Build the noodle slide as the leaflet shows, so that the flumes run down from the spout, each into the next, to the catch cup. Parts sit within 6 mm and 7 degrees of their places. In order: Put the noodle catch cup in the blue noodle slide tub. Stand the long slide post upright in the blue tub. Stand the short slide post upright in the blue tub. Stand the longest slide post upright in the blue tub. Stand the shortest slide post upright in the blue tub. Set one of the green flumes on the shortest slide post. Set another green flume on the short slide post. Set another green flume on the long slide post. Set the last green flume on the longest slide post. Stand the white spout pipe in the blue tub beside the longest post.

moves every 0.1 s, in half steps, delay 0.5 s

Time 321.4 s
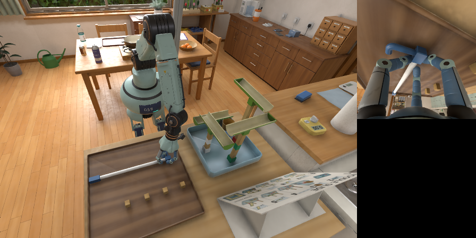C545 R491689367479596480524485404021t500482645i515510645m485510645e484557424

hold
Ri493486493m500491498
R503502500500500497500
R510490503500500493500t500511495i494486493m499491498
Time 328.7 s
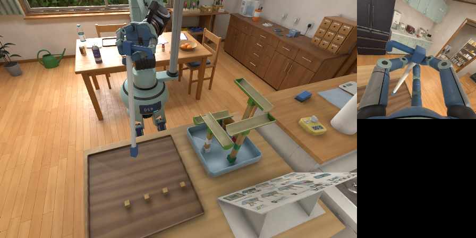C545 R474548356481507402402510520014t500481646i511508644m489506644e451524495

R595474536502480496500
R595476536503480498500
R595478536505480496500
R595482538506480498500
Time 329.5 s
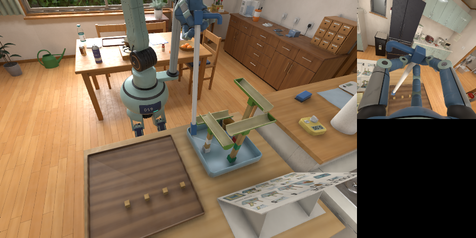C545 R516535371508509401401516493014t500481646i511508644m489506644e446524489

R589498548508482504500
R585512548509484506500
R576532547510484510500
R559558541508488511500
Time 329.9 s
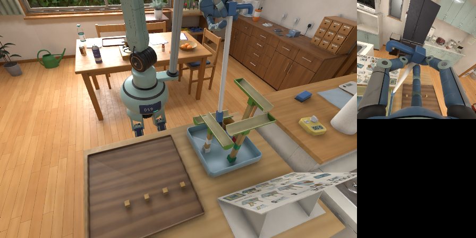C545 R538532380521514403403517481014t500481646i511508644m489506644e450524483

R533582530
R517596522
R513604520t500511495i501492498m497495499
R513604520
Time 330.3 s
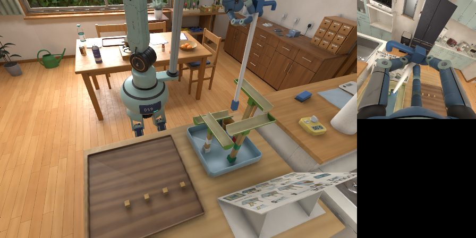C545 R555532389532521407406516471014t500481646i511508644m489506644e455524480

R513602520
R513598520t500514494m497495500
R512590519
R509570516
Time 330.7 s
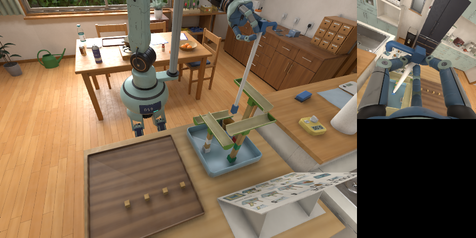C545 R564549396535526410406513467014t500481646i511508644m489506644e460524478

R507544510
R502522503
R500508500
R500500500501500502500
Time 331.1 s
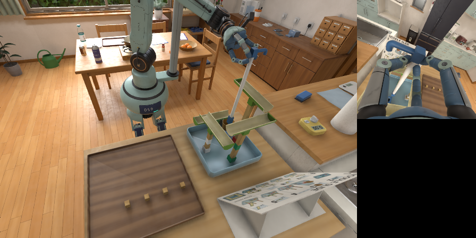C545 R568574401535526410406513467015t500481646i511508644m489507644e468526476

hold
hold
hold
R502512506500498500500
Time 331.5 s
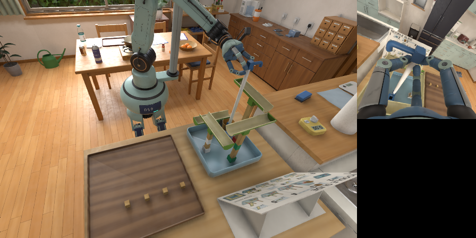C545 R569582403535526410406513467015t500481646i511508644m489507644e472526475

R507526515498496501500
R510540520497496502500
R510552523497496502500
R507544515
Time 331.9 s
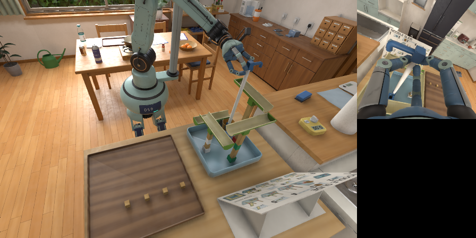C545 R569582403535526410406512467015t500481646i511508644m489507644e471526475

R502526506
R500512500
R500504500
hold
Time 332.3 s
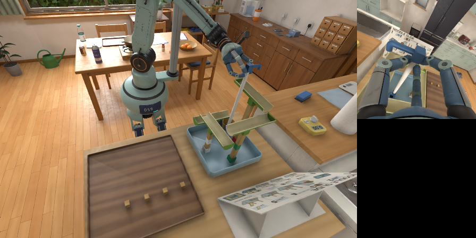C545 R571589406537525411407511465015t500481646i511508644m489507644e476527474

hold
hold
R499504498
R498508497
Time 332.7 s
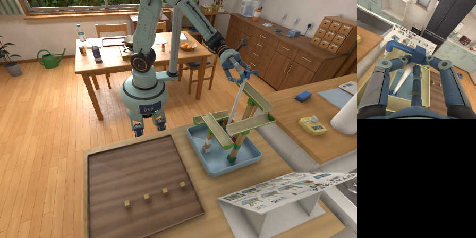C545 R571594408538525411407510464015t500481646i511508644m489507644e478528474

R498510497
R498512501
R498512501
R500510500
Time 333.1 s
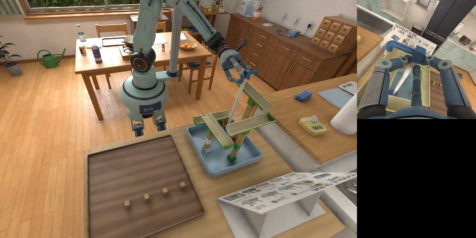C545 R571594408538525411407510464015t500481646i511508644m489507644e478528474

R502510499
R500510500
R500510500
R501512502
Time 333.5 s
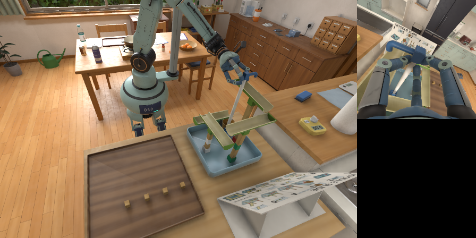C545 R571597407538525411407510464015t500481646i511508644m489507644e479528474

R501512502498500501500
R501512502
R501510502
R500510500
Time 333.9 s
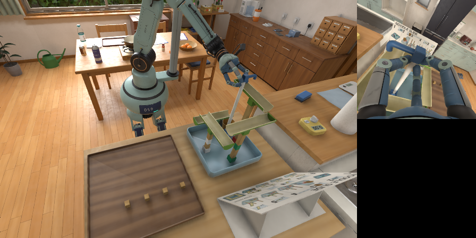C545 R571599407538525411407510464015t500481646i511508644m489507644e481528473

R502510499501502502500
R503512500
R501512502
R501512502
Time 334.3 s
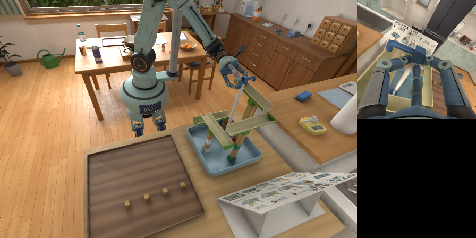C545 R571601408538525411407510464015t500481646i511508644m489507644e483529473

R500510500
R501510502
R501510502498502501500
R503512500i499491497m498494499
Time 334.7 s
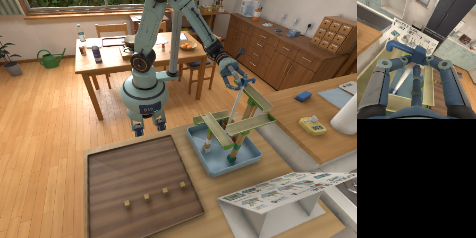C545 R572604408537526411407509465015t500481646i511508644m489507644e485530473

R500500500500500500500t500515492i497489496m499493498
R499496498t500516492i495489496
Rt500515492m500492498
Rt500514493i496489496
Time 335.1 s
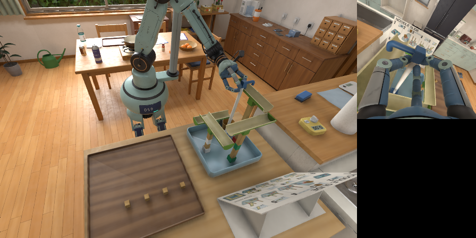C545 R572606408537525410407509465015t500481646i512508644m489507644e487531472

hold
hold
Rt500510495i496494497m501496499
Rt500503499i499498499m500498500
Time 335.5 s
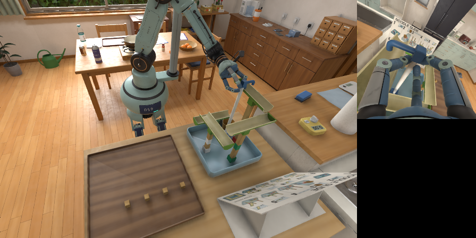C545 R572606408536525410407509465016t500481646i512508644m488507644e487531472

Rt500499500i501500500m499501500
Rt500497500i503501500m497502500
Rt500497500i504501500m496502500
Ri503501500
hold
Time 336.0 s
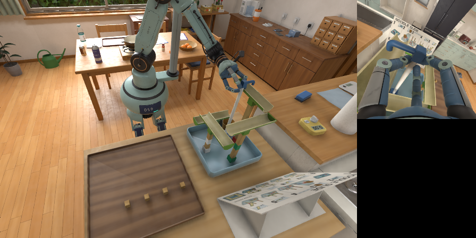C545 R572606408536525410407509465016t500481646i512509644m488507644e487531472

Ri504501501m496502501
R498500501500498500500t500499500i504502501m496502501
R494498512500494500500i504502502m496502502
R487494523500490500500i503501501m497502501
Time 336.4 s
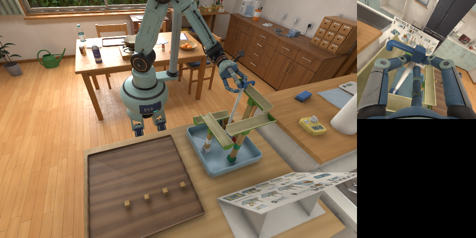C545 R572606408536525410407509465023t500477646i515510645m485509644e487531472

R477486535500484500500m498501501
R463478541500482500500
R445464537500486500500
R428452525500490500500m499500500
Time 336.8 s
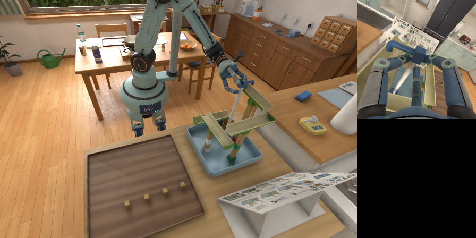C545 R572606408537525411407509464028t500477646i518511645m482511645e487531472

R421446505501498502500
R423444491501506502500
R438450485500508500500
R456464486500506500500
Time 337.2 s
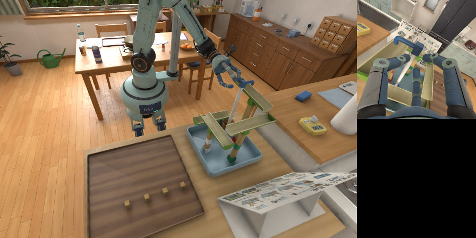C545 R564601417548525416412509453032t500476646i521512646m480512646e471526476

R476482491
R493494498500502500500
hold
hold
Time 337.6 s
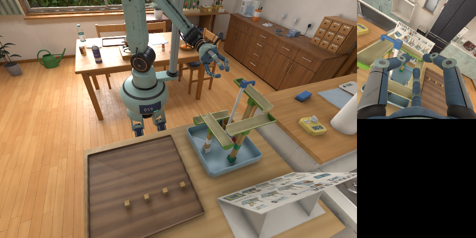C545 R549591417548525416412509453032t500476646i521512646m479512646e452524479

hold
hold
hold
hold
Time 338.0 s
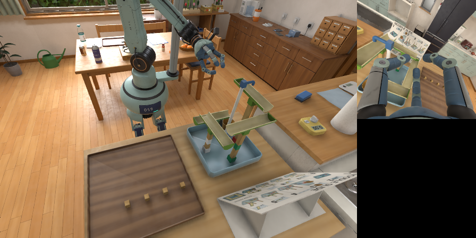C545 R544587416546525415411509455032t500476646i521512646m479512646e443525482

hold
hold
hold
hold
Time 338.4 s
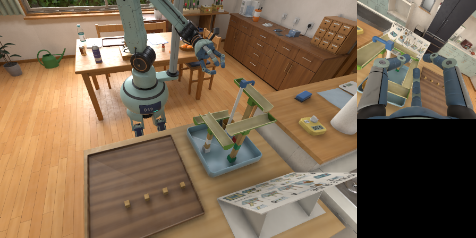C545 R545587416546525415411509455032t500476646i521512646m479512646e444525482

hold
hold
hold
hold
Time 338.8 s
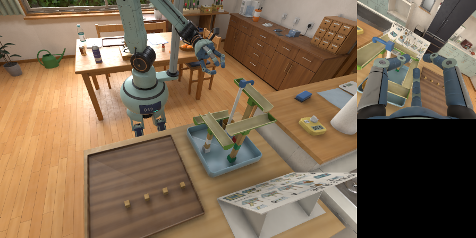C545 R545587416546525415411509455032t500476646i521512646m479512646e444525482

hold
hold
hold
hold
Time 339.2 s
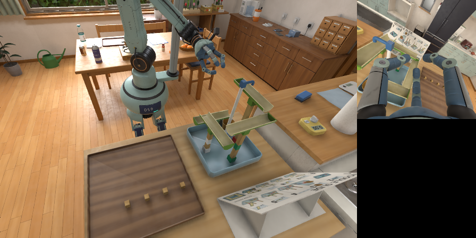C545 R545587416546525415411509455032t500476646i521512646m479512646e444525482

hold
hold
hold
hold
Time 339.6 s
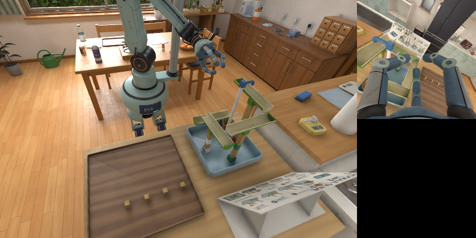C545 R545587416546525415411509455032t500476646i521512646m479512646e444525482

hold
hold
hold
hold
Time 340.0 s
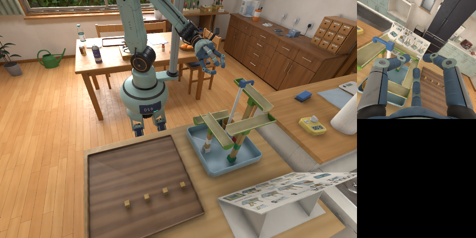C545 R545587416546525415411509455032t500476646i521512646m479512646e444525482

done
